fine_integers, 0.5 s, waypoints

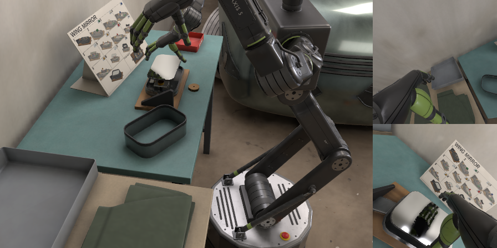R 430 -231 942, -2 1 -100, 97 -23 -2, 96, tips 15 -32 111, 21 125 111, 4 126 112, -13 126 108, -29 121 88. L 459 382 1353, 0 0 -100, -100 0 0, 96, tips 15 12 123, 21 -106 124, 4 -106 125, -13 -107 122, -28 -104 102. Base. Camera 480 1217 1791, -7 -77 -63, -100 9 1
43034,-23148,94238,-24558,-19342,149,9600,1518,-3175,11078,2109,12500,11145,351,12586,11211,-1274,12605,10843,-2949,12124,8753,45893,38157,135284,22200,-22196,-6,9600,1510,1201,12308,2108,-10566,12424,400,-10619,12530,-1252,-10691,12154,-2810,-10440,10220,0,0,0

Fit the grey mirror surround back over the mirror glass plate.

43102,-23176,94642,-24565,-19373,153,9600,1518,-2775,11378,2209,11998,11547,451,12286,11411,-1274,11905,11243,-2948,12013,8912,45912,38158,135269,22207,-22202,-3,9600,1510,1201,12308,2108,-10565,12424,400,-10618,12530,-1252,-10691,12154,-2809,-10439,10221,-3,4,-7
